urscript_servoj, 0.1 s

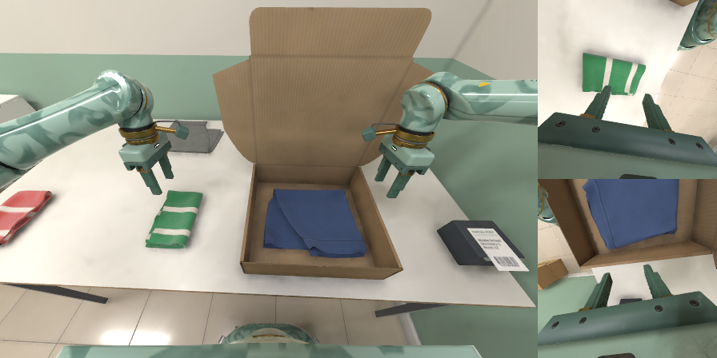R joints 124 52 -126 102 -99 97 -77, 449 -306 204, -19 0 -98, 98 -2 -19, 56. L joints 86 51 -74 100 142 -135 7, 460 279 205, -20 1 -98, -98 3 20, 56. Torso joints 312. Base. Head 0 49. Camera 154 -1 565, 66 0 -75, 0 -100 0
servoj([2.1664, 0.9088, -2.1973, 1.7817, -1.7324, 1.6947, -1.3453]) # right
rq_move(126) # right
servoj([1.4959, 0.8908, -1.2843, 1.7378, 2.4771, -2.3495, 0.1266]) # left
rq_move(125) # left
set_torso([0.312])
set_base([0.000, 0.000, 0.0000])
set_head([-0.0007, 0.8510])

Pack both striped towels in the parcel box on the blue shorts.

servoj([2.1664, 0.9070, -2.1969, 1.7818, -1.7324, 1.6951, -1.3438]) # right
servoj([1.4944, 0.8920, -1.2830, 1.7370, 2.4764, -2.3491, 0.1241]) # left
set_base([0.002, 0.048, -0.0012])
